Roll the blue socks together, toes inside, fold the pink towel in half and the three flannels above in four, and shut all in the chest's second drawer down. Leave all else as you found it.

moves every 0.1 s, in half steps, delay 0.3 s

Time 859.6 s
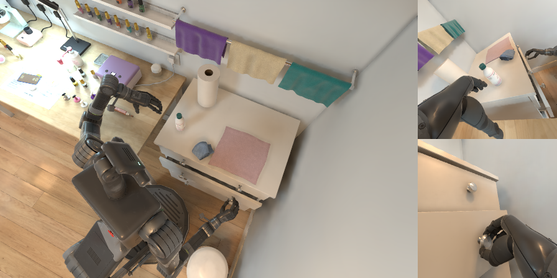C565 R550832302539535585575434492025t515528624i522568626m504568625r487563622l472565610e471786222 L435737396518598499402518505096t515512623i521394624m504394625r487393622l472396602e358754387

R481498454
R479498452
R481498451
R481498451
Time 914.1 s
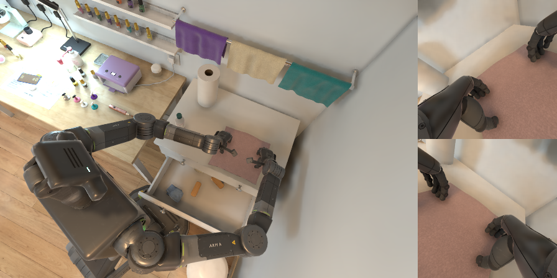C565 R575761344487599505530499595056t515511625i521582625m504582625r488583622l472584609e543695250 L534761362512599494453500412056t515489624i521418626m504418625r488417622l473415609e439713363

hold
Lr500501500
Rt500501499
hold
Rr499500500 Lt500499500
Lr499500500
R496504499 Lm499500501
Rt500500501
R497506497r500500499
Rt500503501i500497500m500498501r500497500l500498500 Lt500497501i500502500m500503501r500503500l500502500
Rt500506500m500499500r500494500l500494500 Lt500495500m501501500r501506500l500506500
Rt501513499i500494500m500497500 Lt501488499i500506500m501503500
Rt501517497i500492499m500495499r500496500l500496500 Lt501482497i500509499m500505499r500504500l500504500
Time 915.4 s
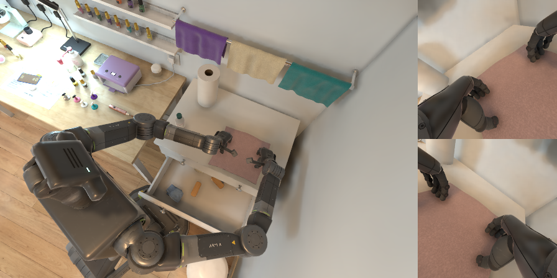C565 R575761344487599505530499595055t515512624i521582625m504582625r487582621l472584609e543696250 L534761362513599494453501412056t515489624i521418626m503418625r487417621l473416609e439713363

R497504497t501516497i500491499m500494500r500495500l500497500 Lt501482496i500510498m500507499r500504500l500503500
Ri500493499m500494500r500494500l500495500 Lt500488498i500508499m500507500r500506500l500505500
R497504497t500504500i500495500m500495501r500493500l500494500 Lt500496500m500506501r500507500l500506500
Rt499500501m500496500r500494500l500495500 L496504499t500501501r500507500l500506500
